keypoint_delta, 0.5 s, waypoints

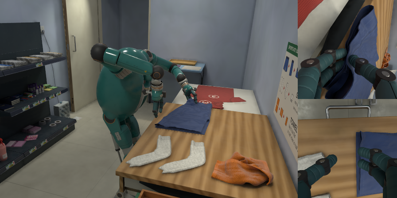R 59 499 1214, 5 98 17, 28 -18 94, 34, tips 0 -26 145, 12 25 146, -12 25 146. L 354 595 1657, 39 58 -72, 26 -81 -52, 3, tips 0 10 147, 12 -9 148, -12 -10 148. Base. Camera 1476, 1 33 94, 100 -3 0

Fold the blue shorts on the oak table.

R500500500501499504499501496t500500500i500500500m500500500 L499501498499504503501496498t500471483i500524488m500525488
